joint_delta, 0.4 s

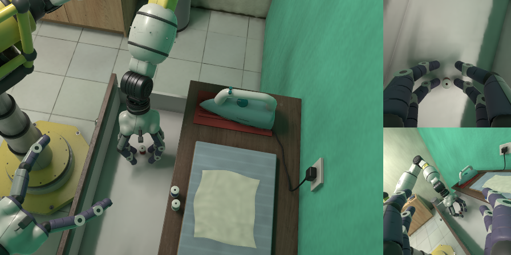R joints 62 25 -27 95 -65 78 -101, 679 -29 453, -14 97 -20, 90 5 -42, 202, tips 29 -117 235, 29 116 235, -29 116 235, -29 -116 235. L joints -51 138 37 125 -92 38 -54, 625 259 40, 27 -23 -94, -65 -76 0, 42, tips 29 34 235, 29 -33 235, -29 -34 235, -29 34 234. Torso joints 542. Camera 1112 -114 1463, -27 37 -89, 72 69 7

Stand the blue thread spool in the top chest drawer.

R508506483514469482532481t500512500i500487500m500487500r500513500 L519495506501531513479499t500500500i500500500m500500500r500500500
